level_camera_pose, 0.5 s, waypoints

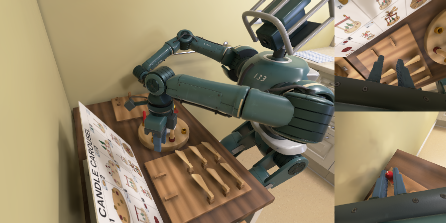R -64 512 1055, 30 66 69, 91 0 -41, 13. L -13 406 432, 0 100 0, 34 0 94, 28. Base. Camera 1388, 1 55 83, 100 -2 0
R484628514530566569591500459013 L497601358500600500534500594028 B500500500

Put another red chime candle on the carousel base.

R491615511521566572596501472009
